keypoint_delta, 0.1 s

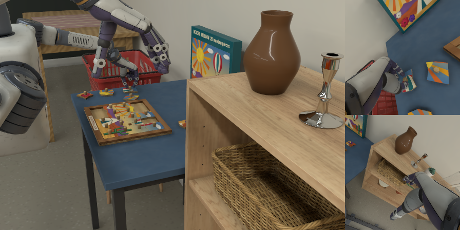R -79 205 652, 0 100 0, 93 0 37, 96, tips 15 -12 123, 21 106 124, 4 106 125, -13 107 122, -28 104 102. L -195 594 1627, 0 100 0, -93 0 -37, 7, tips 15 -31 124, 15 -64 125, 6 -43 74, -10 -40 66, -22 -39 60. Camera 624, 0 42 91, 100 0 0

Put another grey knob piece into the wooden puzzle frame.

R500500500t500500500i500500500r500500500 L500505500505500502495500498t500496500i500504500m500500500l501500499
